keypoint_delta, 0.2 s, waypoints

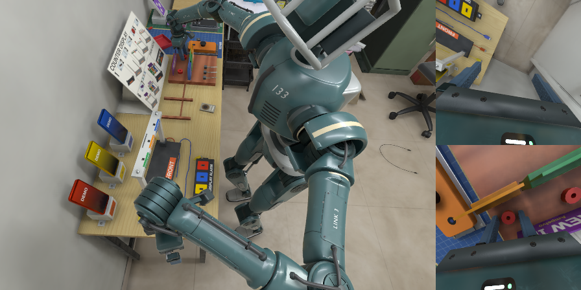R -136 890 1163, 18 98 -6, -25 -1 -97, 42. L -70 594 137, 1 100 -1, 23 -1 -97, 110. Base. Camera 906, 5 84 54, 100 -6 0

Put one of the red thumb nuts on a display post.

R500500500491499463510500537 B500500500
